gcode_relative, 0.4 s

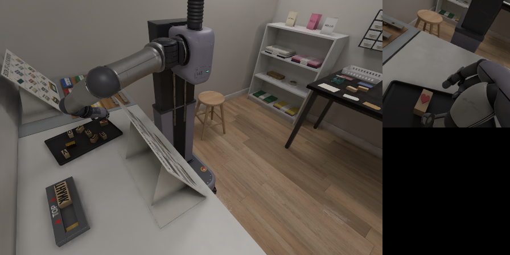R -139 -424 863, -49 3 -87, 14 99 -4, 29, tips 13 10 104, 13 68 105, 5 36 62, -9 34 55. Base. Camera 705 -529 1416, -60 49 -63, 61 79 4

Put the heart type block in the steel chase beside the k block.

G91 G1 X-1.0 Y3.7 Z-1.2 A1.2 B-0.6 C4.4 S29.7
